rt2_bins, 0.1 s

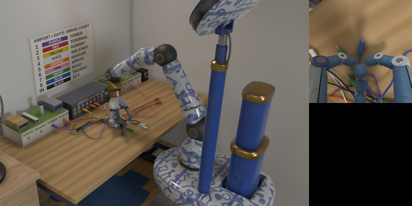R 456 40 34, -29 12 -95, 86 46 -21, 19, tips 0 -18 132, 15 9 132, 15 -8 100. Base. Camera -513 1217 960, 49 -74 -46, -82 -57 4

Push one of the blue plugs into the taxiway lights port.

0 128 128 128 128 128 128 217 128 128 128 128 128 128 128 128 128 128 128 128
